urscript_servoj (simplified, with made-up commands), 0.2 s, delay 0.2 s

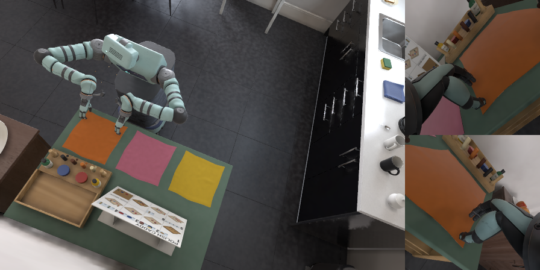R joints 118 67 -74 130 100 -106 125, 540 -104 829, 2 0 -100, 100 0 2, 41, tips 13 13 105, 18 66 106, 4 67 105. L joints 118 68 -73 130 100 -105 123, 541 109 830, 1 0 -100, -100 0 -1, 42, tips 13 -12 104, 17 -67 105, 3 -67 106. Torso joints 49. Base. Camera 1064 553 2214, -45 1 -89, -35 92 19
right: servoj([2.0642, 1.1712, -1.2913, 2.2658, 1.7413, -1.8456, 2.1768])
right: rq_move(127)
right: set_thumb([0.013, 0.013, 0.105])
right: set_index([0.018, 0.066, 0.106])
right: set_middle([0.004, 0.067, 0.105])
left: servoj([2.0543, 1.1881, -1.2819, 2.2635, 1.7418, -1.8336, 2.1514])
left: rq_move(123)
left: set_thumb([0.013, -0.012, 0.104])
left: set_index([0.017, -0.067, 0.105])
left: set_middle([0.003, -0.067, 0.106])
set_torso([0.049])
set_base([0.000, 0.000, 0.0000])

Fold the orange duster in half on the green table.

right: servoj([2.0371, 1.1641, -1.3017, 2.2723, 1.7016, -1.8362, 2.1841])
right: rq_move(123)
right: set_thumb([0.013, 0.012, 0.105])
left: servoj([2.0275, 1.1823, -1.2928, 2.2768, 1.6995, -1.8259, 2.1657])
left: rq_move(121)
left: set_index([0.017, -0.066, 0.105])
left: set_middle([0.003, -0.066, 0.105])
set_base([0.000, 0.000, 0.0003])
